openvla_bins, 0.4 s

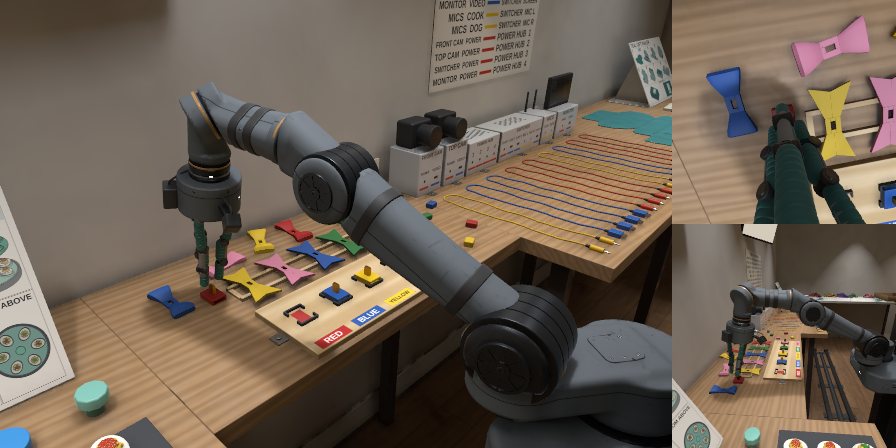R -225 87 927, -13 84 53, 24 -49 84, 19. Base. Camera 1383, 0 -91 -43

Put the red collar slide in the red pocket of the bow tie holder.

128 143 134 127 128 128 39 128 128 128
